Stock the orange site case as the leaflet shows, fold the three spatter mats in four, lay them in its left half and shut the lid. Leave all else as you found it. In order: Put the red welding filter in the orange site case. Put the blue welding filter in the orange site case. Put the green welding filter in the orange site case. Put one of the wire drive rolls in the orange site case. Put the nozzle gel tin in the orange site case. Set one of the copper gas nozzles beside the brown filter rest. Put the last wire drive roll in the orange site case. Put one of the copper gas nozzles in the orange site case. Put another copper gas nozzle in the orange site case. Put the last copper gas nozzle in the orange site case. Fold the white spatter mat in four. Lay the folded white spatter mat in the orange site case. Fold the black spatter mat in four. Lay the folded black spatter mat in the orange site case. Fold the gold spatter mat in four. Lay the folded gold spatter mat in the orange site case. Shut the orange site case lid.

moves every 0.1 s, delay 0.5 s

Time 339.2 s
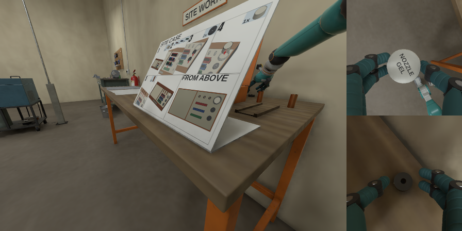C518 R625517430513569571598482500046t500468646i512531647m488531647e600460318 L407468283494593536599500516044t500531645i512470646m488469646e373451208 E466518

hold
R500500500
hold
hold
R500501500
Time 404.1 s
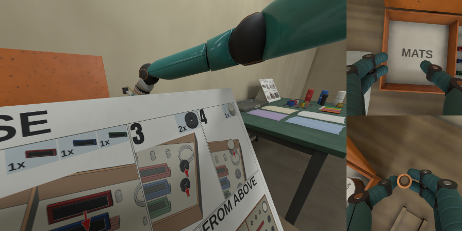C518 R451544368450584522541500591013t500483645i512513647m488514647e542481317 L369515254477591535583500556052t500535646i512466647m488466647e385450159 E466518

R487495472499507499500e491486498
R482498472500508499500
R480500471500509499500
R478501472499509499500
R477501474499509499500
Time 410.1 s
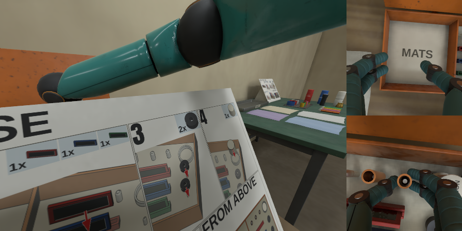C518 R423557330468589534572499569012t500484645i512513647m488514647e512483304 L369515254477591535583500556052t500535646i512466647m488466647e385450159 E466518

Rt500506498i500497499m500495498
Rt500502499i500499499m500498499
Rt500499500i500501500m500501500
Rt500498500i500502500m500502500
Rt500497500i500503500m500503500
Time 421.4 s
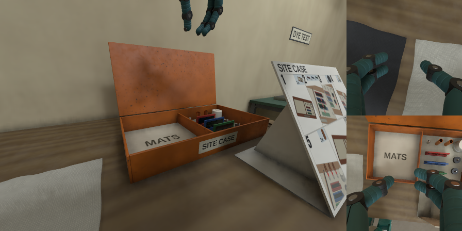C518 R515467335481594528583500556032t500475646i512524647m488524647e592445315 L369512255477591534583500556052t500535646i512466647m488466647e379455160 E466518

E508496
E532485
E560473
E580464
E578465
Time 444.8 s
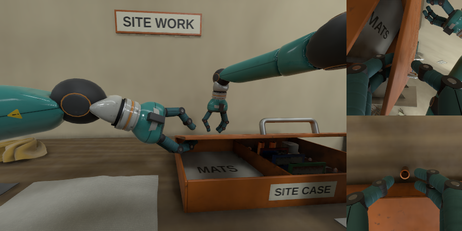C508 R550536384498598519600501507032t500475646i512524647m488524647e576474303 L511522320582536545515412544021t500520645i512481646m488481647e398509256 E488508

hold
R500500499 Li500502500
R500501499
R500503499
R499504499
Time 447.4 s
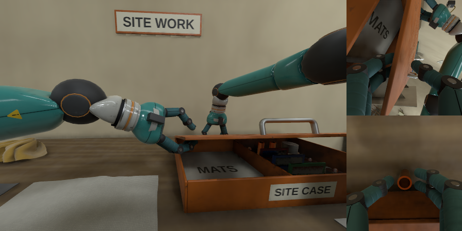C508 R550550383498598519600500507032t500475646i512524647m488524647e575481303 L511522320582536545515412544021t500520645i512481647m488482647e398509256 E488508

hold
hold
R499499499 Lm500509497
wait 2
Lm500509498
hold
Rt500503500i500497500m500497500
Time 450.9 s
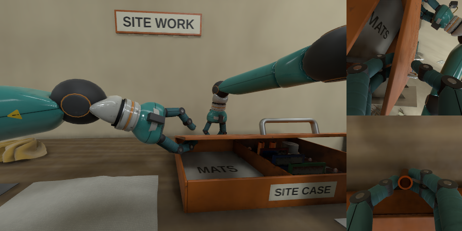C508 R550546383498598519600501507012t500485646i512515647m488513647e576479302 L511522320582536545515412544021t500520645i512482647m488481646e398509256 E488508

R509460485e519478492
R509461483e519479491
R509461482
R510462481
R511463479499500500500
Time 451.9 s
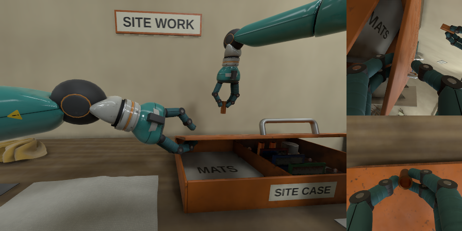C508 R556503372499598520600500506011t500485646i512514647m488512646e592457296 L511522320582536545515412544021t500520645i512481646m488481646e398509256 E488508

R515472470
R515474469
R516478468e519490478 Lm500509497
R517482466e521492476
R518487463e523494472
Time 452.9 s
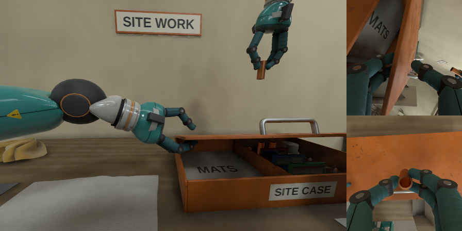C508 R572472341499598520600500506011t500485646i512514647m488512646e614444276 L511522320582536545515412544021t500520645i512481647m488482647e398509256 E488508

R504499492
R501499497499499500500 Lm500509497
hold
hold
L500495501499500499500
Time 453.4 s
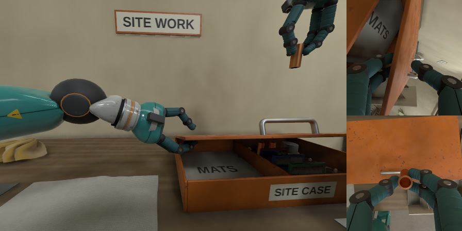C508 R579468324499598520600500506011t500485646i512514647m488512646e624443263 L511522320582536545515412544022t500520645i512481647m488481646e398509256 E488508

R500500500 L499492503498500497500i500502499
L499487506496500495500
L499485508495500494500
L499483509495500494500
L499484510495500494500i500502500
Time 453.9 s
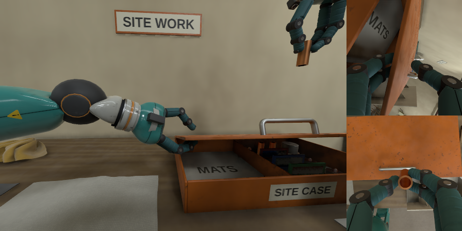C508 R580468322499598519600500507011t500485646i512514647m488512646e625444261 L511522320582536545515412544021t500520645i512481647m488481646e398509256 E488508

L499485511494499493500m500510497
L499486511494499493500
L499486512495499494500m500510498
L499487512495498494500
L499488512494498494500m500509498
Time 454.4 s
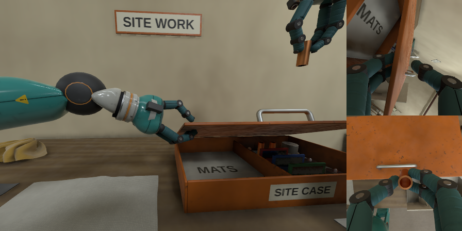C508 R581468322499598519600500507011t500485646i512514647m488512646e625444261 L511516323585533542508414550021t500520645i512481646m488481646e398506258 E488508

L499488513494498494500m500508498
L499489514494497494500
L499491514494497494500m500507498
L499491514494497494500
L499491514494497495500i500500499m500506498
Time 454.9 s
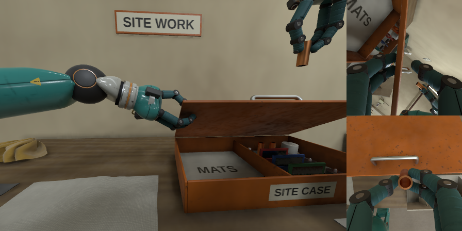C508 R581468322499598519600500507011t500485646i512514647m488512646e625444261 L511509327587527540499419558020t500520645i512482647m488482646e399503260 E488508

L499492514494497495500i500499500
L498492515494497494500
L498493515494497494500m500505499
L499494515494496495500
L499494515494496495500
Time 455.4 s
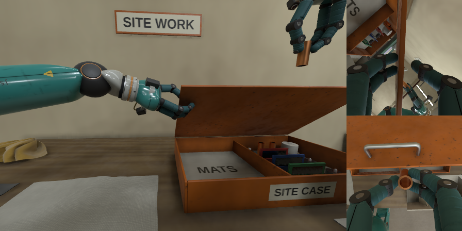C508 R580468322499598519600500507011t500485646i512514647m488512646e625444261 L510502334589522541487427567020t500520645i512482647m488483646e402503262 E488508

L499495515494496495500m500505499
L499495516494496496500m500504499
L499496515494496496500
L499497515494496496500
L499498515494495496500m500503499
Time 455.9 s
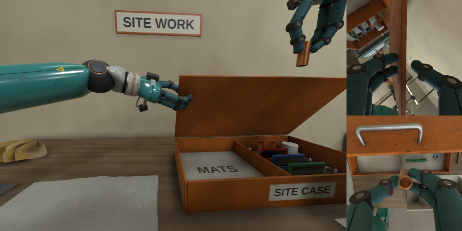C508 R580468322499598519600500507011t500485646i512514647m488512646e625444261 L510497340589517543477436573020t500520645i512482646m488483646e405503264 E488508

L499498515493495496500
L498499515493496496500
L498499516494496496500m500502499
L499499516494496496500
L499499515493496496500
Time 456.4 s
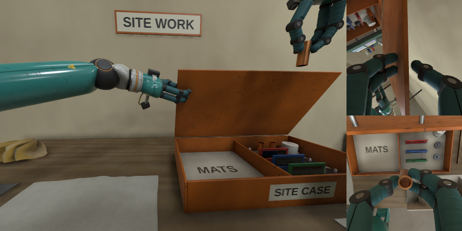C508 R581468322499598519600500507011t500485646i512514647m488512646e625444261 L509493348587514547466447578020t500520645i512482646m488483646e408501267 E488508

L499499515493497496500m500502500
L499499515493497495500
L499499515493497495500m500502500
L499499515493497496500
L499499514493498496500m500501500
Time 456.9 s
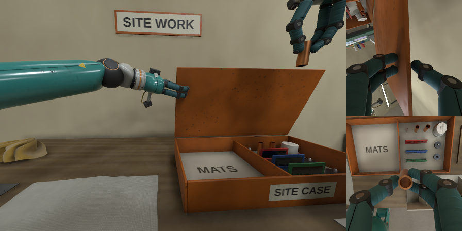C508 R581468322499598519600500507011t500485646i512514647m488512646e625444261 L509491356584513552457459580021t500520645i512482646m488483646e412499269 E488508

L499500512494498496500
L499500511495498497500
L499499508497498498500m500501500
L500500506498498499500
L500500503m500501500
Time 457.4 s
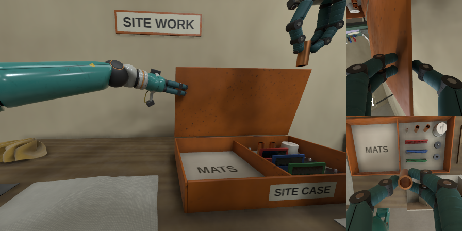C508 R581468322499598519600500507011t500485646i512514647m488512646e625444261 L508490364583513555450474582021t500520645i512481646m488482646e417497272 E488508

Lm500501500
Lm500500499
Ri500491497m500498500 Lm500500499
L500500501
L500500502499500499500
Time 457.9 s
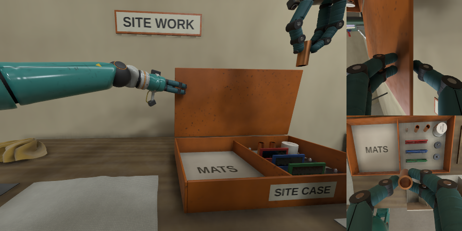C508 R580468322499598519600500507011t500485646i512514647m488512646e625444261 L508490369582513556446483582021t500520645i512481646m488482647e420496274 E488508

L500500502m500500501
L500500503498499499500
L500500505497499499500i500499500
L500500506497499498500
L500500505498499498500
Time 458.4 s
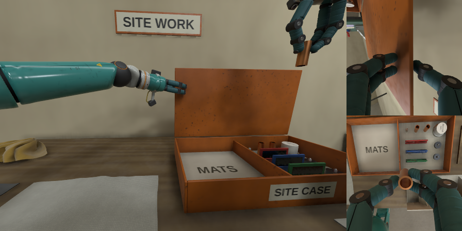C508 R581468322499598519600500507011t500485645i512514647m488513647e625444261 L508490369581514556446483582021t500520645i512481647m488481646e421496274 E488508

L500500505498499499500
L499500505498499499500i500501500
Rm500496499 L500501505497499499500m500501499
L500501505497498499500t500501500i500501500
L500501505498498499500i500499500
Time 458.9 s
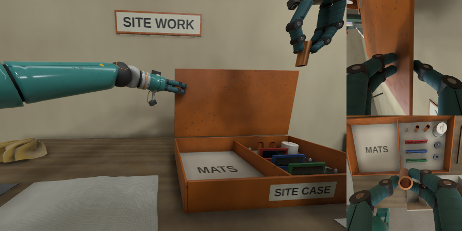C508 R581468322499598519600500507011t500485645i512514647m488513647e625444261 L508490371581514557444489582022t500520645i512480647m488481647e422495274 E488508

L500501505498499498500i500499500
L500500505497499498500
L499500505497499499500m500499500
L499501505498499499500
L499501505498499499500t500501500
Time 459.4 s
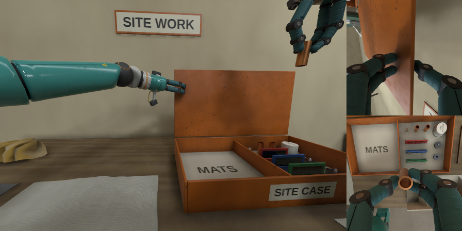C508 R581468322499598519600500507011t500485645i512514647m488512647e625444261 L508490374580515558442493581022t500520646i512481647m488481646e424494275 E488508

L500501505497498499500
L500501505497498499500
L500501505498499499500
L500500505498499498500i500499500m500499500
L500501504497499498500
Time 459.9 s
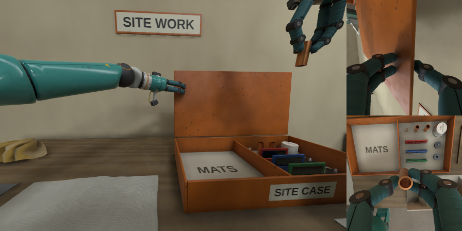C508 R581468322499598519600500507011t500485645i512514647m488512647e625444261 L508490377579515559441499580024t500521646i512480647m488480646e427493276 E488508

L500501504497499499500t500501500
L500501505498498499500i500499500
L500501505498498499500t500504500i500496500m500496500
L500501504498499499500t500506500i500494500m500494500
L500500503498499499500t500504500i500496500m500496500
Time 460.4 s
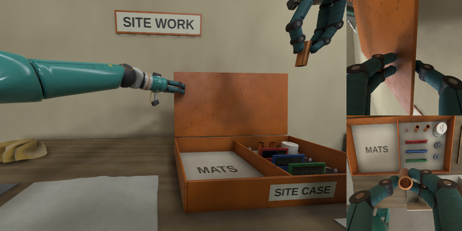C508 R581468322499598519600500507011t500485645i512514647m488512647e625444261 L508491379578516560439504579025t500521646i512480647m488479646e429492277 E488508

L499501503t500508500i500492500m500492500
L499500502499500500500
L500500501499500500500
hold
hold
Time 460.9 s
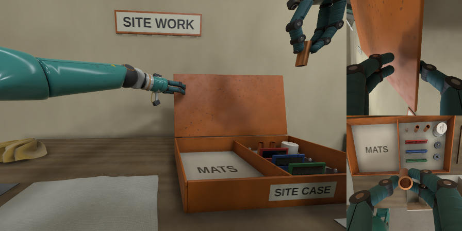C508 R581468322499598519600500507011t500485645i512514647m488512647e625444261 L508491382577517561437509577034t500526646i512475647m488475646e432490278 E488508

hold
R500502502 L490500499
R500505505 L480500498i500499500m500499500
R500508508 L467501498
R500510510501500500500 L461500497t500501500i500499500m500499500
R500511512 L461499494501502502500
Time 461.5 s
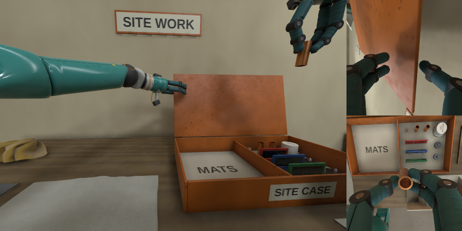C508 R581468322499598519600500507011t500485645i512514647m488512647e625444261 L507491382577518561436510577048t500533646i512468647m488468647e433490278 E488508

R501510511501500500500 L467497492502504505500
R501511511 L475497489503506508500
R501511511 L481496487504508510500
R501511511501500500500 L484496486504509511500
R501511511 L484495486505509511500
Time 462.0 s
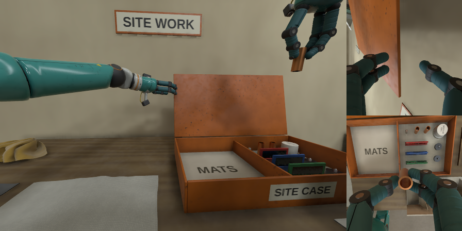C508 R581471325499598519600500507011t500485645i512514647m488512647e625444262 L495492382577518562436510576049t500533646i512468647m488468647e424491276 E488508

R500511511 L485496485505509512500
R500511511501500500500 L485496486504509512500
R500511511 L484496486504508512500
R501510511501501500500t500506498m500496498 L484495486504508511500
R501510511 L484495486505509511500
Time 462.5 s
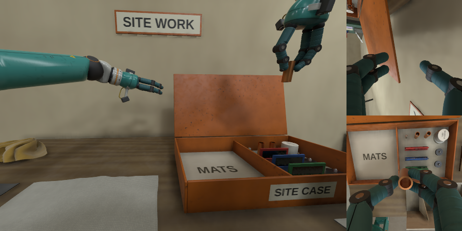C508 R581477331499598520600500507011t500485645i512514647m488512647e624446264 L481490376580526554445496583050t500534646i512467647m488467647e414489273 E488508

R501511511501500500500 L485496486505509512500
R500511511 L485496485504509512500
R500511511 L485495485504509512500i500499500m500499500
R501511511501500500500 L487497485504509512500
R501511511 L489498485504509512500t500501500
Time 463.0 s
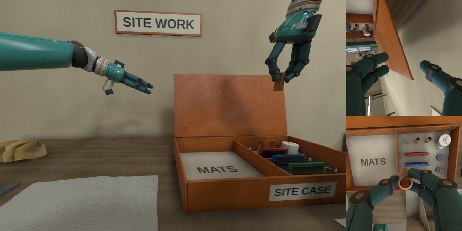C508 R581483337499598521600500506011t500485646i512514647m488512647e623447267 L472488368581540544462479590050t500534646i512467647m488467647e407483271 E488508

R500511511 L491498485504509511500i500499500m500499500
R500511511501500500500 L493499484504509511500i500499500m500499500
R501511511 L493500484505508512500t500501500
R501511510501500500500 L493499484505508512500t500501500i500499500m500499500
R500511510 L492498484504509512500i500499500m500499500
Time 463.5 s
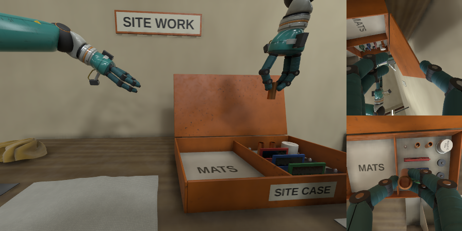C508 R582489344499597522600500507011t500484646i512514647m488511646e622449270 L464486360577554535483464592050t500534646i512467647m488467647e403477269 E488508

R500512509e498501505 L493498485504509512500t500502500i500498500m500498500
R500512509e497501504 L493499485504509512500i500499500m500499500
R501512508e498502503 L493500484504509511500i500499500m500499500
R501513508 L493499484504508511500i500499500m500499500
R500514507501500500500 L493499484504508512500t500501500
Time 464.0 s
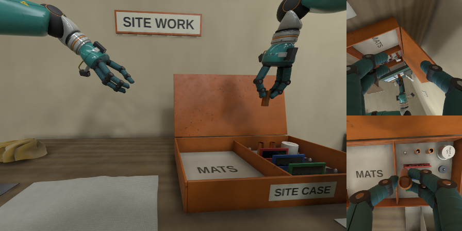C508 R582495349499597524600499507011t500484646i512514647m488511646e620452273 L459486351568567529507455589052t500535646i512466647m488466646e398473266 E488508

R500514507 L493499484504509512500i500499500m500499500
R500514507 L493500484505509512500t500501500i500498500m500498500
R500514507 L493499484505509511500
R500514506 L493499484504509511500t500501500
R501513507 L493499484504509512500t500501500
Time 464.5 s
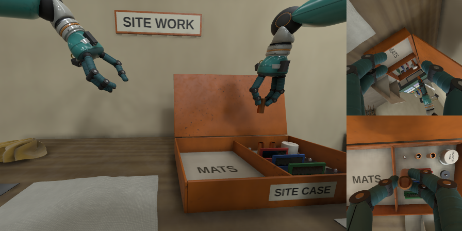C508 R582502354499597524600500507011t500484646i512514647m488511646e618453276 L455486342557579524531452582055t500537646i512465647m488465646e394468264 E488508

R501514507 L493500483504508512500t500502500i500499500m500499500
R500514507 L493500483504508512500t500501500
R500514507 L493500484504509512500t500501500i500499500m500499500
R500514506 L493499484504509511500
R500514506 L493500484504509511500t500501500i500499500m500499500
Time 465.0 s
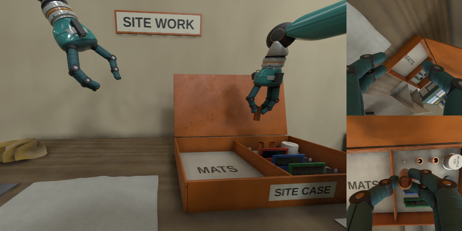C508 R583510358499597524600500507011t500484646i512514647m488511646e617456278 L450486334543587524554454571057t500538646i512463647m488463646e390464260 E488508

R501514505 L493500484504508512500
R500514504 L493500483504508512500t500502500i500498500m500498500
R500514504 L493500483504509511500
R500515503 L493500483504509511500
R500515502 L493500484504508512500
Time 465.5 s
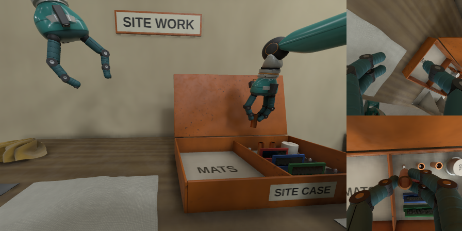C508 R583517361499597524600500507011t500484646i512514647m488511646e615460281 L447485326528593525572462558059t500539646i512462647m488462646e387461256 E488508

R500515501 L493500484504509512500t500501500i500499500m500499500
R500515501 L493500484504509512500
R500515500 L493500484504508511500t500501500i500499500m500499500
R500513500e500502500 L494499486504507510500i500499500
R500512500e499501501 L495500487503506508500
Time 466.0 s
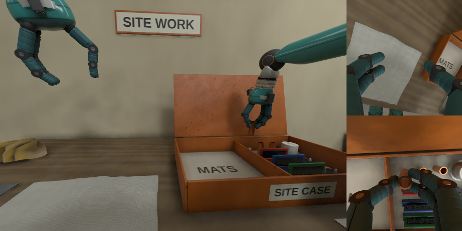C508 R583526364499597524600500507011t500484646i512514647m488511646e614463282 L442485316511595531588477541063t500541646i512461647m488461646e383458251 E488508

R500508500 L496500490502505506500
R500505500 L497500494502504505500
R500503500 L498500497
hold
L500500500
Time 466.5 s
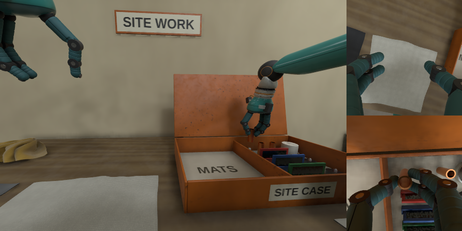C508 R583534364499597524600499507011t500484646i512514647m488511646e614466283 L438485308496592538596494526064t500541646i512460647m488460646e380455247 E488508

R500500500
hold
R500501500499500500500
R499501499
R498502499498500500500
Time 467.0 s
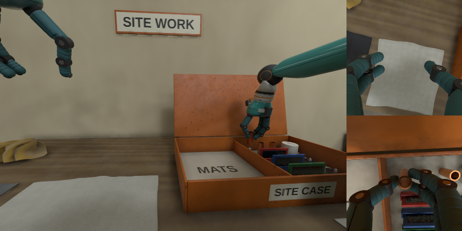C508 R583536365499597524600500507011t500484646i512514647m488511646e613466284 L436485305491591541598500520065t500542645i512460647m488460646e379454245 E488508

R498503498498500500500
R498503498498500500500
R499503498498500500500
R499502499498500500500
R499502499498500500500
R498501499
